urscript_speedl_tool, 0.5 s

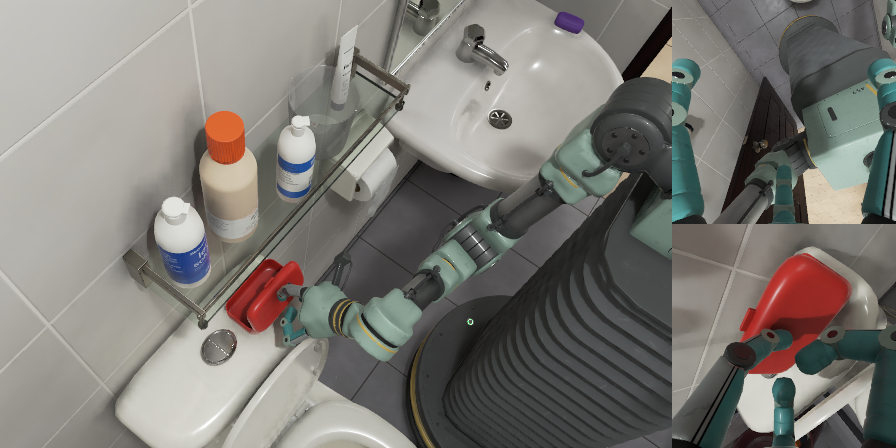R 15 1066 407, -60 67 44, 53 75 -40, 9, tips 0 0 146, 16 9 109, -17 10 108. L 553 450 113, 0 100 0, -80 0 59, 142, tips 0 82 147, 71 -41 147, -71 -41 147. Camera 1955, 9 88 46, 100 -10 0

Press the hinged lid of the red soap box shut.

speedl(in_tool([0.000, -0.029, 0.088, -0.08, 0.00, 0.00]), a=5) # right
rq_move(237) # right
set_thumb([0.000, 0.000, 0.000]) # right
set_index([0.000, 0.000, 0.000]) # right
set_middle([0.000, 0.000, 0.000]) # right
speedl(in_tool([0.000, 0.001, 0.000, 0.00, 0.00, 0.00]), a=5) # left
rq_move(0) # left
set_thumb([0.000, 0.000, 0.000]) # left
set_index([0.000, 0.000, 0.000]) # left
set_middle([0.000, 0.000, 0.000]) # left
